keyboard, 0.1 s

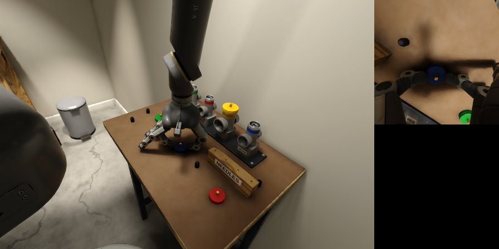R -11 445 456, -2 100 1, -99 -2 13, 36, tips 0 -32 158, 30 122 159, 0 27 160, -30 120 161. Camera 458, 2 61 79, 100 -3 0

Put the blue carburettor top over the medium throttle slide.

> d1 r8 x15 index 0 -1 1 middle 0 -1 0 ring 0 -3 2
